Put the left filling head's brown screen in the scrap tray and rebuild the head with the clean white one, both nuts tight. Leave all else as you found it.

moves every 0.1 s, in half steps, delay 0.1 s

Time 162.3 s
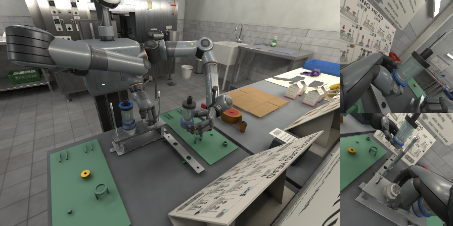C534 R478603394500600500555500417052t516511624i527580625m506579625r486542556e416519350 L523590372403521485485500599046t516486624i526423624m506424624r486457556e550537477

hold
Rr500499505 Lt505481497m499508498
Rr500499505
Rr500499505
hold
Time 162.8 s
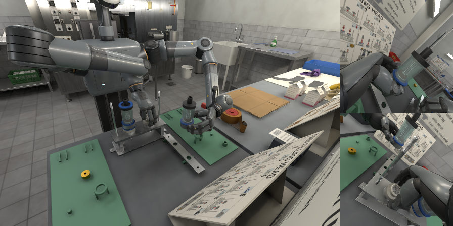C534 R478603394500600500555500417055t516511624i527582625m506582625r487541564e416519350 L523590372403521485485500599046t517486624i526423624m506424624r486457556e550537477

hold
R500486500t500495500i501506500m500506500r500500501
R500470500t500494500i501507500m500507500
R500444502
R499418504
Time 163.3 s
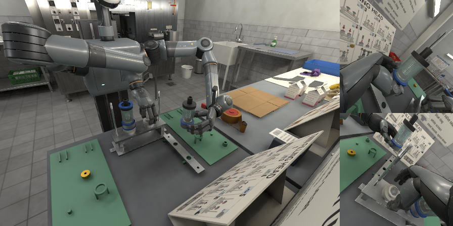C534 R478599394500600500555500417065t516506624i527587625m506588625r487540566e415517350 L523590372403521485485500599046t517486624i526423624m506424624r486457556e550537477

R499400504
R501392504 Lt502481497m499508498
R501392504
R496398499
R478422486
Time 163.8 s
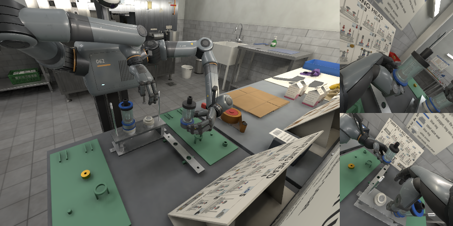C534 R479572395500600500555500417068t516505624i527589625m506589625r487540567e406506352 L523590372403521485485500599046t516486624i526423624m506424624r486457556e550537477

R458450472
R435478456 L498496500
R421494443
R429504451
R447510464
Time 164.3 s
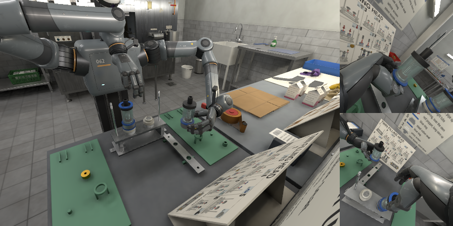C534 R464563384500600500555500417068t516505624i527589625m506589625r487540567e384506350 L523590372403521485485500599046t516486623i526423624m506424624r486457556e550537477

R473518481
R493522495e487502502
R502516500e502498500
hold
hold
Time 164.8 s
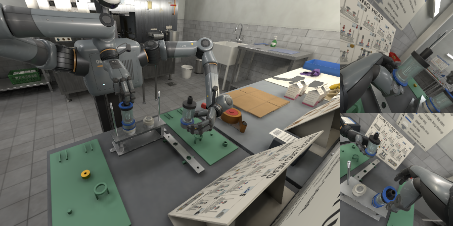C534 R459567381500600500555500417068t516505624i527589625m506589625r487540567e373508350 L523590372403521485485500599046t516486623i526423624m506424624r486457556e550537477

hold
hold
hold
R498500500
hold
R498504500
